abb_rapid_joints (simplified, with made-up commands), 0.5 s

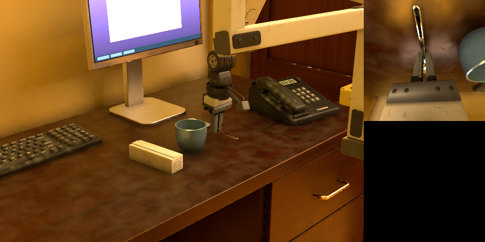R joints 7 68 83 2 25 -8, 622 -59 781, 9 0 -100, 0 100 0, 5. Camera -350 1005 1352, 67 -65 -36, -70 -72 -1
MoveAbsJ [6.9,67.8,82.6,1.9,24.6,-8.3], v10, fine, tool0;
g_MoveTo 5.1;

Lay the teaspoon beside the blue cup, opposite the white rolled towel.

MoveAbsJ [6.9,69.6,81.2,1.7,24.0,-8.5], v20, fine, tool0;
g_MoveTo 5.8;
